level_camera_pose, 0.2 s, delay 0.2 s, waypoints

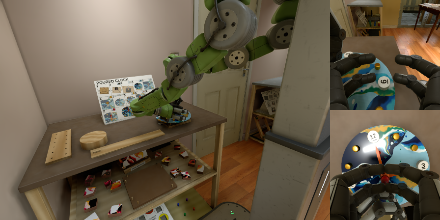R 26 288 844, -3 99 10, 96 0 26, 0, tips 18 -7 130, 18 6 130, -18 6 130, -18 -7 130. L 88 295 758, 88 30 37, 39 0 -92, 29, tips 18 22 131, 18 -23 131, -18 -23 130, -18 22 130. Base. Camera 1211, -2 34 94, 100 5 0
R507572461497599510596500526000t500500500i500500500m500500500r500500500 L522574439588530537539500408029t500500500i500500500m500500500r500500500 B500500500

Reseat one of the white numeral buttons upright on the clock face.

R507572461497599510596500527000t500502499i500497499m500499499r500502499 L522574439588529538539500408019t500495500i500505500m500505500r500495500 B500499500
